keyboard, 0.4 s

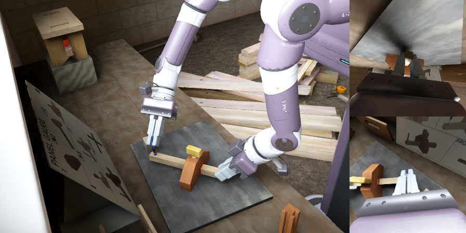R -113 582 707, -25 72 -64, -93 0 36, 6. L 74 630 617, -58 76 28, -43 0 -90, 19. Base. Camera 676, -5 58 82, 100 9 0

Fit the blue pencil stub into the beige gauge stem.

R> f7 w1 x6 L> d1 f2 x19
